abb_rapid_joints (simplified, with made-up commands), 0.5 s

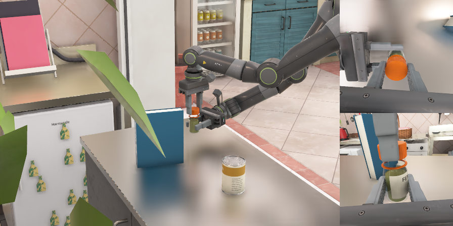R joints 32 -13 34 108 -36 54, 654 97 936, 65 76 -9, 76 -65 -1, 38. L joints 52 -4 51 3 -101 152, 651 96 1000, -1 -1 -100, 69 73 -1, 38. Torso joints 878. Camera 446 2073 1728, 14 -93 -35, -99 -15 -1
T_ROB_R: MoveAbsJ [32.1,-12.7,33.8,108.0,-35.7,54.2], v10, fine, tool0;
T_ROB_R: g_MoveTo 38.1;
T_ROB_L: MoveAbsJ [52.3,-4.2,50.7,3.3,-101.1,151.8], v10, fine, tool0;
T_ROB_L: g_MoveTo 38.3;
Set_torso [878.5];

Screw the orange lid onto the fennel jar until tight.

T_ROB_R: MoveAbsJ [32.1,-12.7,33.9,108.0,-35.8,54.2], v10, fine, tool0;
T_ROB_R: g_MoveTo 28.5;
T_ROB_L: MoveAbsJ [52.3,-4.2,50.1,3.3,-100.3,151.7], v10, fine, tool0;
T_ROB_L: g_MoveTo 28.3;
